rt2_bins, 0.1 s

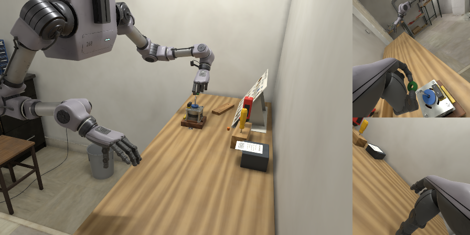R 323 -291 177, 35 -8 -93, 93 13 34, 96, tips 15 -12 123, 26 105 124, 5 106 125, -16 106 122, -40 102 103. L 396 426 184, -1 0 -100, -1 100 0, 11, tips 15 -27 108, 22 -62 109, 5 -44 67, -12 -41 59, -27 -38 54. Base. Camera 698 -911 658, -27 87 -41, 95 31 3

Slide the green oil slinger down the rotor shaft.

0 128 128 128 128 128 128 0 128 128 128 128 128 128 128 128 128 128 128 128 128 128 128 127 129 127 130 127 128 255 128 128 128 128 128 128 128 128 128 128 128 128 128 128 128 128 128 128
